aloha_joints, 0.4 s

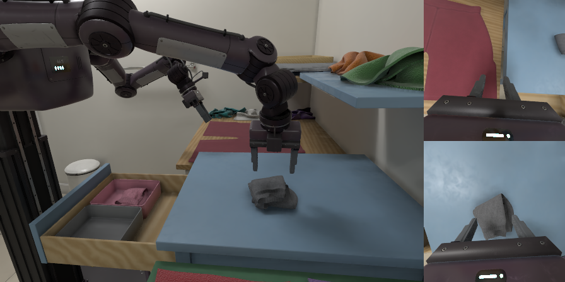R joints 92 -4 -134 28 -52 48 56, 683 -60 232, 3 25 -97, 99 -10 1, 78. L joints -8 50 15 125 -79 -36 104, 459 316 259, 54 -11 -83, 0 -99 14, 40. Torso joints 722. Base. Camera 620 -658 510, -14 93 -33, 99 14 -4
[-0.144, 0.874, 0.267, 2.176, -1.371, -0.625, 1.813, 0.36, 1.604, -0.069, -2.339, 0.480, -0.904, 0.840, 0.970, 0.71, 0.722, 0.000, 0.000, 0.000]

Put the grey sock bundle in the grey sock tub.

[-0.144, 0.874, 0.267, 2.176, -1.371, -0.625, 1.813, 0.36, 1.605, -0.066, -2.341, 0.487, -0.917, 0.840, 0.962, 0.71, 0.722, 0.000, 0.000, 0.000]
